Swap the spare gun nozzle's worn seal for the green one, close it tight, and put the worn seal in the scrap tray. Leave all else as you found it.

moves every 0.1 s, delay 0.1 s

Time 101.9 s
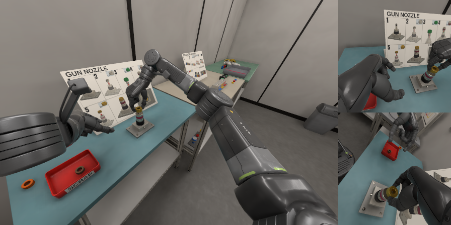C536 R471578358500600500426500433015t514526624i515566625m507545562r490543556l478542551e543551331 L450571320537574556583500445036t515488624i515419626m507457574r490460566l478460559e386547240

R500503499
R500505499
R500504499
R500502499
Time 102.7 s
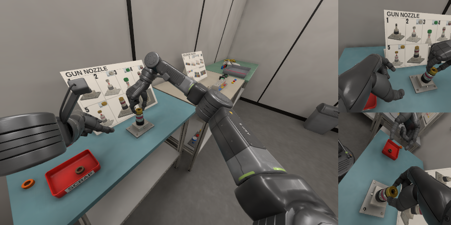C536 R471581359500600500425500434015t515525624i515565625m507545562r490543556l478542551e543553331 L450571320537574556583500445036t515488624i515419626m507457574r490460566l478460559e386547241

R501500499500553500500e553501499
R501500499500556500500
R501500499500556500500
R501500499501555501500
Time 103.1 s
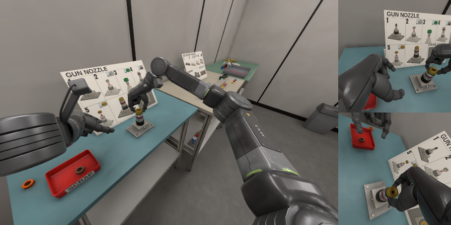C536 R470581359501600500400501496015t513525624i515565625m507545562r490543556l478542551e560553331 L450572321537574556583500445036t515488624i515419626m507457574r490460566l478460559e386547241

R501500499501554500500 L500499499
R501500499500555500500e501483498
R501500499500555500500
R501500499500555500500t504515496i502486496
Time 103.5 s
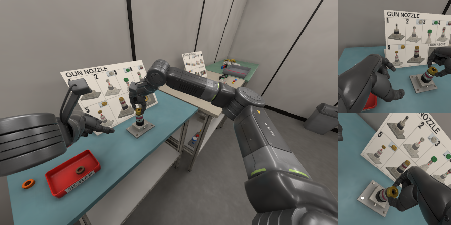C536 R471581359500600500422500563015t512526624i515565625m507545562r490543556l478542551e567548330 L450572320537574556583500445036t515488624i515419626m507457574r490460566l478460559e386547241

R501500498501555499500e469482501
R501500498500555499500
R501500498500554499500
R501500498500552499500t502511497i502489497
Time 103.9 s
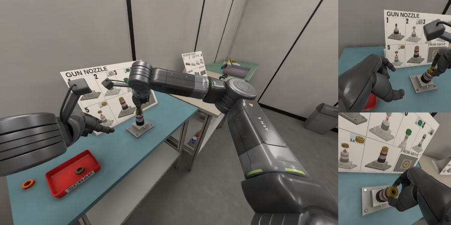C536 R471581359499600500483500598015t514526624i515566625m507545562r490543556l478542551e557542330 L450571320537574556583500445036t515488624i515419626m507457574r490460566l478460559e386547241

R501499498500534498500t501504499i501496499
Rt500499500i500501500
R501499498500501499500i500501500
R501499498500494500500t500498500i500502500e503498500
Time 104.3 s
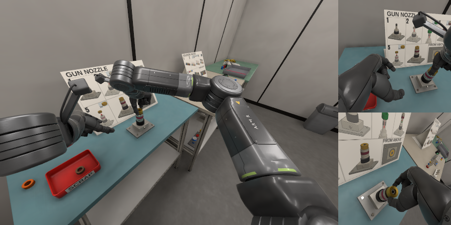C536 R471581359500600500521500598017t513525624i515568626m507545562r490543556l478542551e545540330 L450572320537574556583500445036t515488624i515419626m507457574r490460566l478460559e387547241

R501499499500475500500t500497500i500502500
R500498499500455500500t500495500i500505500m500499502r500499501l500499501e540504501
R501498499500442500500t501497501i500505500m500499506r500499502l500500503
R501498499500438500500i500503500m500500507r500498506l500499503
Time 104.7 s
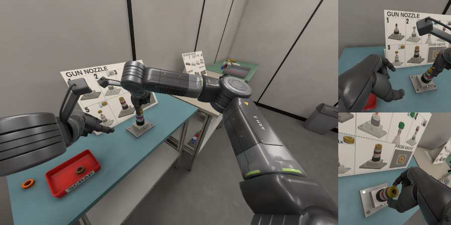C536 R471581359500600500482500598022t513521624i515572626m507545563r490543556l478541551e552541330 L450572320537574556583500445036t515488624i515419626m507457574r490460566l478460559e386547241

R501500500500440500500m500500506r500499504l501498506
R500499500500442501500t501500500m499500506r500499507
R500498500500446501500r500499505l500500503
R500498499500447501500m500499503r500499504l500500502e500515502
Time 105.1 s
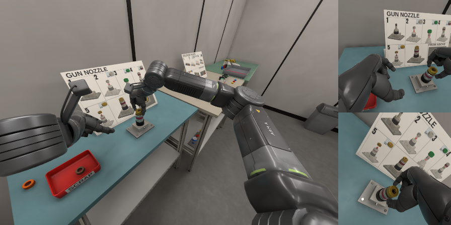C536 R471581359501600500418501557023t514521625i515574626m506544572r490541563l478539557e566547330 L450572321537574556583500445036t515488624i515419626m507457574r490460566l478460559e386547241

R500498499500446501500
R500498499500445501500m500500501r500500501e473519506
R500499499500444501500t500504500i500496500l501500501
R500500499500441500500t500505500i500494500
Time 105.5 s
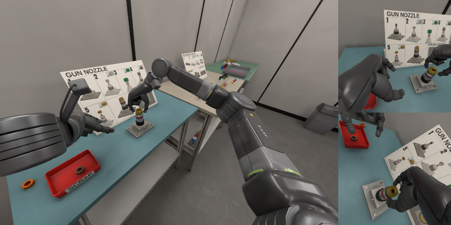C536 R471581359500600501401500489023t515521625i515574626m506543574r490540566l478539559e563553331 L450572320537574556583500445036t515488624i515419626m507457574r490460566l478460559e386547241

R499499499500443500500t500505500i500494500
R499498498500463500500t500505500
R500498498500486500500t500505500i500499500
Rt500503499i500496499
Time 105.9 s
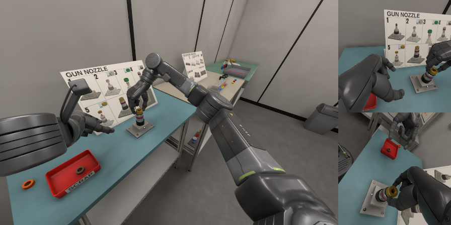C536 R471581359499600500425499434016t515525625i515569626m506544574r490540566l479539559e545555331 L450572320537574556583500445036t515488624i515419626m507457574r490460566l478460559e387547240

R501499499500508500500t500508498i501490498m500500498r500500498l500500499
R500499499501528499500t501513496i502485496m500500497r500500497l500500497e529502501
R500499499501548499500t502514496i502485496m500500497
R501499499500557500500t502515496i502485496m500500497r500500497
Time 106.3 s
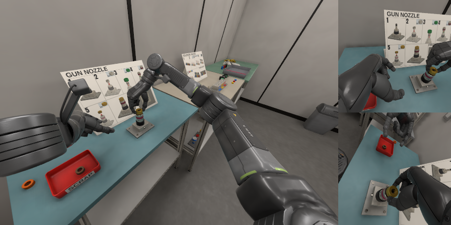C536 R471581359501600500412501452014t514526624i516567625m506544572r490540564l479539558e548555332 L450572320537574556583500445036t515488624i515419626m507457574r490460566l478460559e387547240

R501499499500558501500m500500497r500500497l501501498e542494496
R501499499500556501500m500500497l501501498
R500499498501555501500m500500497r500500497l501501498
R500499498501556500500m500500497l500500498
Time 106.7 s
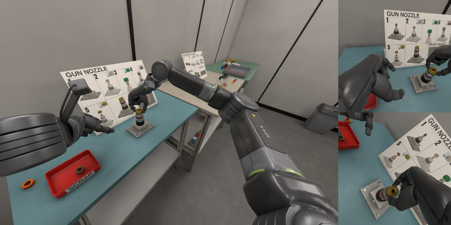C536 R471581359501600500403501525013t514527624i516567626m506544568r490540561l479540555e565553330 L450572320537574556583500445036t515488624i515419626m507457574r490460566l478460559e386547240

R500499499500556500500m500500497r500501497l500500498e490493501
R500499499500558500500
R500499499500561500500t503514497m500501497r500501498l500501498
R500499499501563499500e457480501
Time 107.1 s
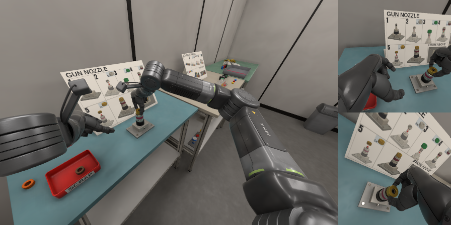C536 R471581359500600499446501584013t514527624i516567626m506544565r490541558l479540553e563550331 L450572321537574556583500445036t515488624i515419626m507457574r490460566l478460559e386547241

R500499499501563499500r500501498
R500498499501554499500e454480496
R500498499501531499500
Rt503515496r499502499l500501499
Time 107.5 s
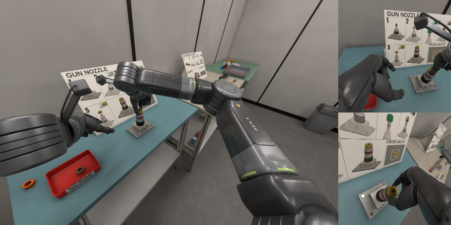C536 R471581359499600500518500598014t514527624i516567626m506545563r490542556l478541551e547544331 L450572321537574556583500445036t515488624i515419626m507457574r490460566l478460559e386547241

R501499499500502499500
hold
Rt503512497i501488497
R500499499500499500500t500505499i500496499
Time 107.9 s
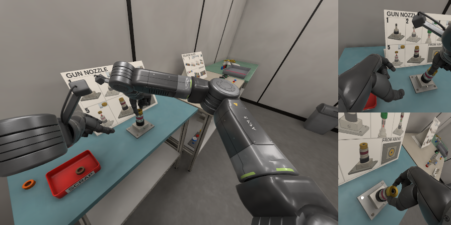C536 R471582359500600500522500597014t515527624i516567626m506545563r490543555l478542551e544542330 L450572321537574556583500445036t515488624i515419626m507457574r490460566l478460559e386547241

R500498499500498500500t499500500i500501500r500499500
R500499499500498500500t499499500
R500499499500495500500t500498500i501501500
R500499499500478500500t500497500i500502500
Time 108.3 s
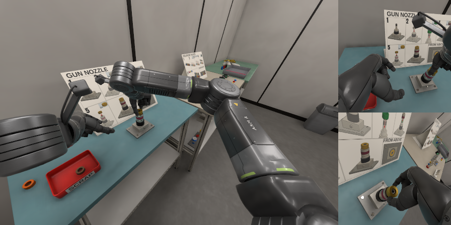C536 R471582359500600500520500598017t514525625i515569626m506545563r490542556l478542551e544542330 L450572321537574556583500445036t515488624i515419626m507457574r490460566l478460559e386547241

R501499499500456500500t500494500i500505500m500500501r500500501l500499501
R502499499500442500500t501496500i500505500m500499505r500497503l501498504
R502499499500437501500i500503500m500498507r500498506l500498503e547514499
R501498499500440501500m500498508r500499504l501498506
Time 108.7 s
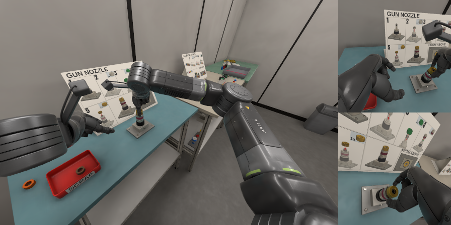C536 R471582359501600500464501593024t515520625i516574626m506544566r490541558l478541553e556545331 L450572321537574556583500445036t515488624i515419626m507457574r490460566l478460559e386547241

R500498499500443501500m500500506r500500503l500500503
R499499499500445501500m500501504r500501504l500500503
R500499499500445501500l500500502
R500499499500445501500m500500502r500501503
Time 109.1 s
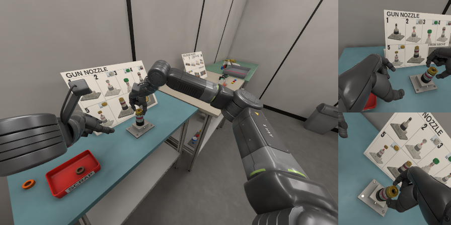C536 R471581359501600500409501542024t515520625i516574626m506543573r490541563l478540557e566550330 L450572321537574556583500445036t515488624i515419626m507457574r490460566l478460559e386547241

R500498499500445501500m500500501r500500502
R499499499500443500500t500504500i500496500r500499502l501499502e462506505
R499499499500441500500t500506500i500494500
R499498498500444500500
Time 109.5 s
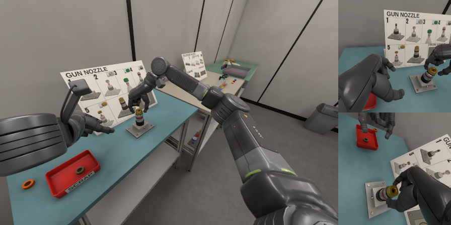C536 R471581359501600500405501470021t515522625i516572626m506543574r490540566l479539559e559555331 L450572321537574556583500445036t515488624i515419626m507457574r490460566l478460559e386547241

R500498498500463501500t499505500i499494500
R500498498500486500500t499505500i499499500
Rt500505499i500495499r500500499l500501499
R501499499500508499500t501509497i502490497m500500497r500500497l500501498
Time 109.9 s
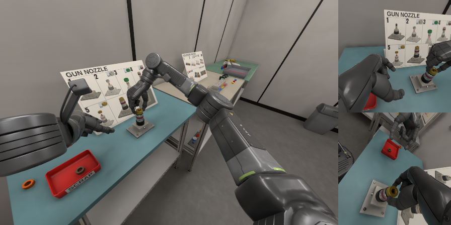C536 R471581359499600500425499434016t515526625i515569626m506543574r490540566l479539560e545554331 L450572320537574556583500445036t515488624i515419626m507457574r490460566l478460559e387547241

R500499499500527500500t501514496i502484495l501500497e529501501
R500499499501547500500m500500497r500500497l501500497
R502498499501557500500t501515496m500500497r500500497
R501498499500559500500m500500497r500500497l501500497
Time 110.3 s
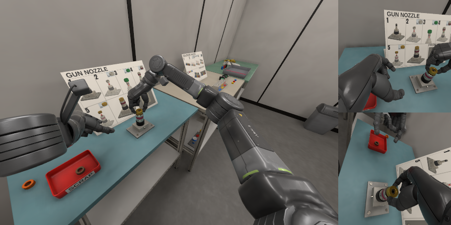C536 R471582359501600500405501469014t515526624i515566625m506544571r490540563l479539557e554555332 L450572320537574556583500445036t515488624i515419626m507457574r490460566l478460559e386547241

R501498499500557501500t502514496m500500497r500500497e531488495
R500499499501557501500m500500497r500500497l500500498
R500498499501555501500m500500497r500501497l500500498
R500498499501555500500e491493501
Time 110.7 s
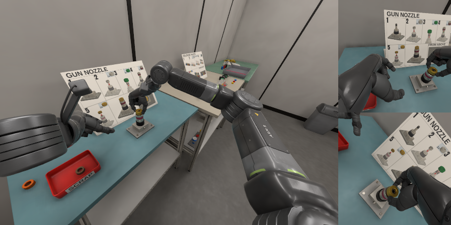C536 R471582359500600500409500542013t514527624i515567625m507544567r490540559l479539554e567551330 L450572321537574556583500445036t515488624i515419626m507457574r490460566l478460559e386547241

R500498499500555500500m500500497r500501498l500501498
R500499499500559500500
R500498499500561500500e458480501
R500498499501563499500m500501499r499501499l500501499
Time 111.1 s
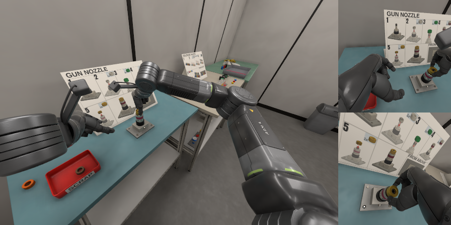C536 R471582359499600499463500593013t515527624i515567625m507544564r490541557l479540552e561548331 L450572321537574556583500445036t515488624i515419626m507457574r490460566l478460559e386547241

R500498499501554499500t501508498i501491498r500501499
R500498499501533499500t500502500i500499500m500500501r500500501l500500501
R501498499500511499500t500499500i500501500m500499501r500499501l500499501
Rt501499500i500502500
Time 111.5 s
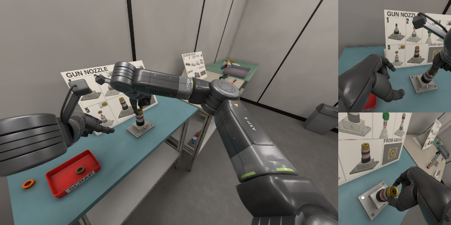C536 R471581359500600501521500598015t514526624i515568625m507544564r490541557l478541552e545543330 L450572321537574556583500445036t515488624i515419626m507457574r490460566l478460559e387547241

R501499499499489500500t501499500i500502500
R500499499499468500500t500498500i500503500e527503502
R501499499500449500500t500497500i500503500
R502499499500440500500t500497500m500500502r500500502l501500501e547511500
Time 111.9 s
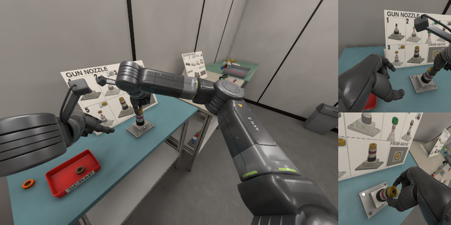C536 R471581359500600499496501600018t515524624i515571625m507543564r490540558l478540552e549543331 L450571320537574556583500445036t515488624i515419626m507457574r490460566l478460559e387547241

R501498499500438501500m500500506r500500504l500500503
R500499499500440501500t500498500i500501500r500499504l501499503
R500499499500443501500m500500506r500498503e522515498
R500499499500445501500m500500505r500500504l500500502
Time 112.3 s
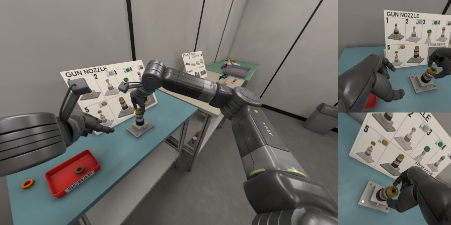C536 R471581358501600500426501567022t515521624i515573625m507543570r490540561l478539555e564548330 L450571320537574556583500445036t515488624i515419626m507457574r490460566l478460559e386547241

R500498499500445501500l500500502
R500499499500444501500r500501503
R499499499500444501500l500500502
R499499499500442501500t500505500i500495500r500500501l501500502
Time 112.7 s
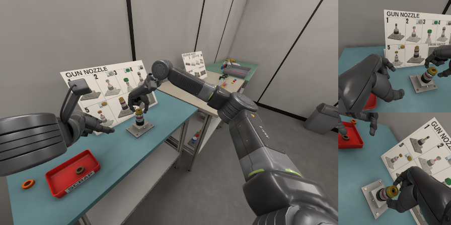C536 R471581359501600500400501500023t515520624i515573625m507543574r490540565l478539557e564553331 L450572321537574556583500445036t515488624i515419626m507457574r490460566l478460559e386547241

R499499499500440500500e445498502
R500498498500450501500i500495500
R500498498500472500500t500504500i500499500l500500501
R501498499500492500500t500501500i500497500
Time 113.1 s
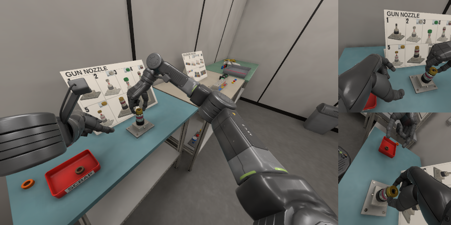C536 R471581358499600500423499436017t515524624i515569625m507543574r490540566l479539559e547554331 L450571320537574556583500445036t515488624i515419626m507457574r490460566l478460559e387547240

R501499499501501499500t501506499i501493499m499500499r500501499l500500499
R500499499501515500500t501511497i502487497m500500497r500500497l500500497
R500499499501536499500t501513497i502486496l501500497
R501499499500553500500t501515496i502485496m500500497r500500497e551501499
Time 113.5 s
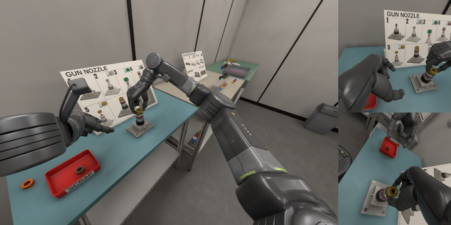C536 R471581358500600500418500443014t515526624i515567625m506543572r490540564l479539558e546554332 L450571320537574556583500445036t515488624i515419626m507457574r490460566l478460559e387547240

R501499499500559501500i502486496m500500497r500500497l501501498
R501498499500558501500m500500497l500500498
R501499499500556501500m500500497r500500497l500500498
R500499499500555500500t503513497m500500497r500500497l500500498
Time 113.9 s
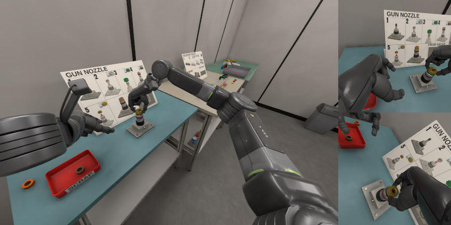C536 R471581359501600500401501514014t514527624i516567625m507543568r490540561l479540555e564553331 L450572320537574556583500445036t515488624i515419626m507457574r490460566l478460559e386547241

R500499499501555500500
R500499499501555500500m500500497r500501498l500501498e485493502
R500499499501557500500
R500499499500561500500e461487503
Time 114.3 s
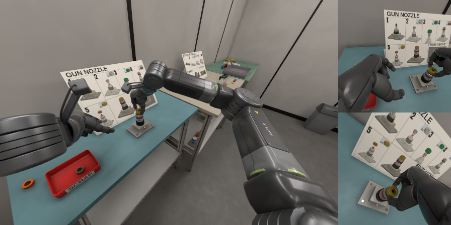C536 R471581359500600500435500576014t515527624i516567625m507543565r491540558l479540553e565549330 L450572320537574556583500445036t515488624i515419626m507457574r490460566l478460559e386547241

R500499499500563499500m500501498r499501499l500501499e453478500
R500498499501563499500
R500498498501547499500
R500499498501525499500t502514496m500501500r500501499l500501499
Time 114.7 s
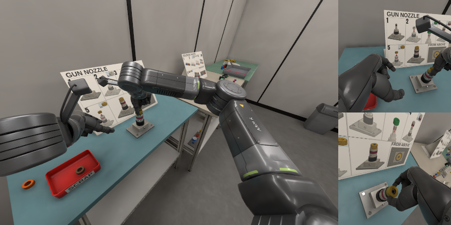C536 R471582359499600500510500599014t515526624i516567625m507544563r490541557l478541552e550543331 L450572321537574556583500445036t515488624i515419626m507457574r490460566l478460559e386547241

hold
hold
hold
R500498499
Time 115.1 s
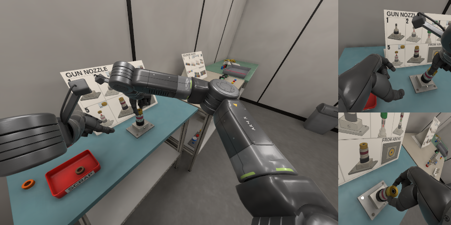C536 R471582359500600500523500597014t515527624i516567625m507545563r490542556l478542551e544543330 L450572320537574556583500445036t515488624i515419626m507457574r490460566l478460559e386547241

Rt502512497i501487497r500501499
R500498499500499500500t501506499i500494499r500501500
R500498499500498500500t500499500i500501500r500499500
R501499499500498500500r500499500
R501499499500497500500t500498500i501501500
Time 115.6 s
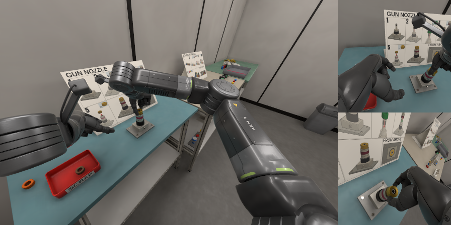C536 R471581359500600500521500598017t515525624i515569626m507545563r490542556l478542551e544543330 L450572320537574556583500445036t515488624i515419626m507457574r490460566l478460559e386547241

R500499499500482500500t500498500i500502500
R500499499500460500500t500497500i500503500e533505502
R501499499500444500500t500497500i500503500
R502499499500438500500m500499505r500499504l500499501e548512499
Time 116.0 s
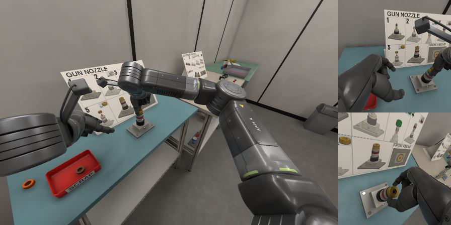C536 R471581359501600500488500599020t515523624i515571626m507545563r490542556l478542551e550544331 L450572320537574556583500445036t515488624i515419626m507457574r490460566l478460559e387547241

R501498499500439501500t500498500m500498507l501498505
R500498499500442501500m500498508r500499507l500498504
R500499500500445501500m500500506l501498506
R500499500500446501500i499501500m500500504r500499503
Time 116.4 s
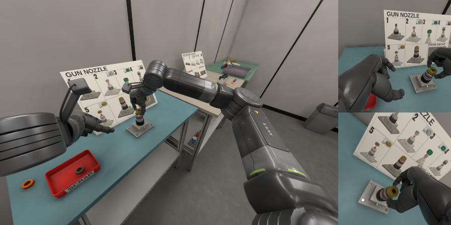C536 R471581358501600500420501561022t515521624i516572626m507543571r490540562l478540555e565549330 L450571320537574556583500445036t515488624i515419626m507457574r490460566l478460559e386547241

R500498500500446501500r500500502l501499504
R500498499500444501500r500500502l500500502e479510504
R500499499500444500500t500502501i500497500m500500501r500500502
R500499499500441500500t500504501i500494500
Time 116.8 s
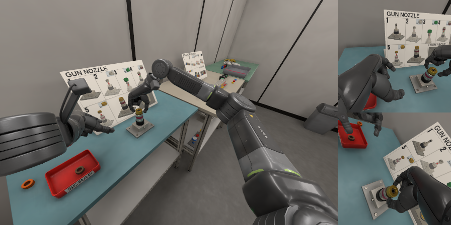C536 R471581359500600500400500493023t515521624i515573626m507543573r490540565l479539559e563554331 L450571320537574556583500445036t515488624i515419626m507457574r490460566l478460559e386547240

R499499498500441500500t500505500i500494500
R499498498500459501500t500506500i500494500
Rt500506500i500499500
Rt500503499i500496499
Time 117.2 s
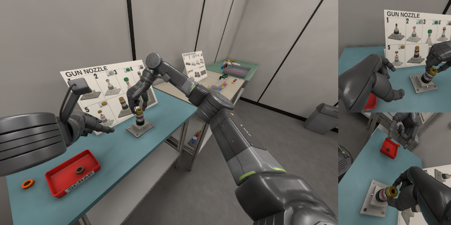C536 R471581358499600500424499435016t515525625i515568626m507543574r490540566l479539559e546554331 L450571320537574556583500445036t515488624i515419626m507457574r490460566l478460559e387547240

R501499498500504499500t500508498i501491498m500501499r500501499l500500499
R500499499500523499500t501512496i502485496m500500497r500500497l501500497e524501500
R500499499500545499500t502514496i503484495
R501499499501557500500t502516496i502484496m500500497r500500497
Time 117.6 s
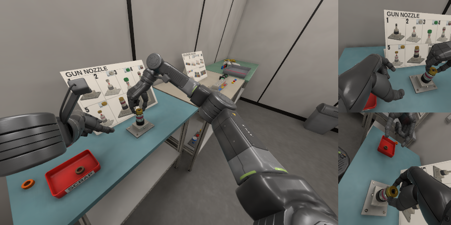C536 R471581359501600500414500448014t514526624i515567625m507543572r490540564l479539558e548555332 L450571320537574556583500445036t515488624i515419626m507457574r490460566l478460559e387547240

R502499499501559501500i502485496m500500497r500500497l501501497e546495496
R501498499501557501500m500500497
R500499499500556501500m500500497r500500497
R500499499500556501500t502514497m500500497r500500497l500500498
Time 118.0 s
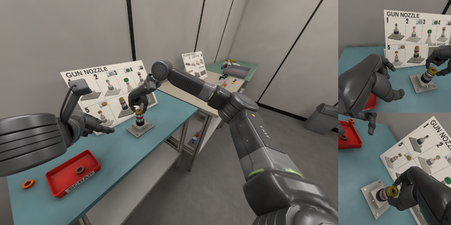C536 R471582359501600500402501521014t514527624i515567626m507543569r491540560l480540554e564553331 L450572320537574556583500445036t515488624i515419626m507457574r490460566l478460559e386547241

R500499499500555500500e495491500
R500499499501556500500t503514496m500500497r499501498l500500498
R500499499501558500500
R500499498501561499500e459484502
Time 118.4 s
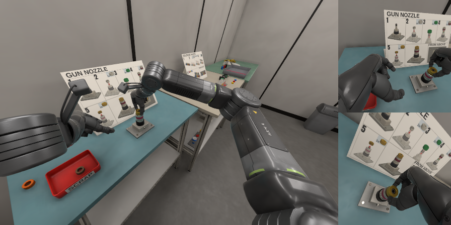C536 R471582359500600500442500582014t515527624i515567626m507543565r490540558l479540552e564549330 L450572321537574556583500445036t515488624i515419626m507457574r490460566l478460559e386547241

R500499499500562499500m500501498r500501499l500501499
R500498499500558499500t501510498i501489497m500501499e450482497
R500498499501538499500t500503499i500497499m500500501l501500500
R500498498501515499500t500499500i500501500m500499501r500499501l500499501
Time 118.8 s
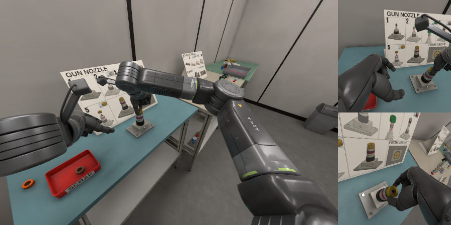C536 R471582359499600499515501599015t515526624i515567625m507544563r490541557l479541551e548544331 L450572321537574556583500445036t515488624i515419626m507457574r490460566l478460559e386547241

R500499499500501499500i500502500
R501498499500493500500t501498500i501502500
R501499499500473500500t501498500i501502500
R501499499500453500500t500495500i500505500m500500502r500500501l501500501e541507502
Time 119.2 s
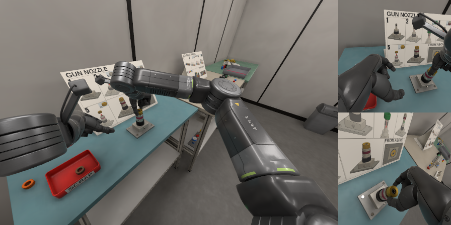C536 R471582359500600500515500599017t515524624i515570626m507543564r490540558l478540552e545542330 L450572320537574556583500445036t515488624i515419626m507457574r490460566l478460559e386547241

R501499499500440500500t500496500i500504500m500500506r500500502l500500503
R501498499500438500500i500502500r500501505e545512498
R501498499500440501500m499500506r500500504
R500499499500442501500m499500504l500500502
